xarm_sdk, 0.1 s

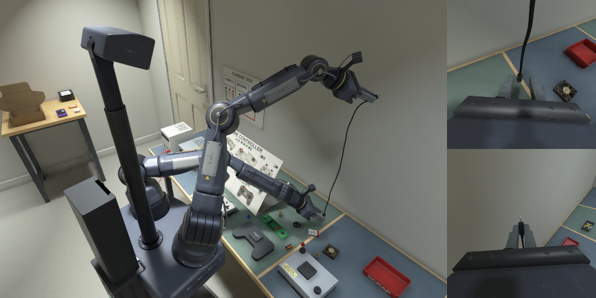R 620 -418 644, 65 -62 -44, -75 -60 -27, 11. L 599 -372 79, 56 -57 -60, -72 -70 0, 34. Base. Camera -269 -634 980, 59 59 -56, 70 -72 -2
right.set_servo_cartesian([619.6, -418.4, 644.1, -148.3, -58.6, -79.3])
right.set_gripper_position(84)
left.set_servo_cartesian([598.6, -372.2, 79.0, 179.6, -53.0, -45.5])
left.set_gripper_position(262)
base.move(0.0, 0.0, 0.0)

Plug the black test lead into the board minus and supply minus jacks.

right.set_gripper_position(0)
left.set_servo_cartesian([606.7, -378.2, 71.7, 179.7, -53.2, -45.5])
base.move(0.0, 0.1, 0.0)
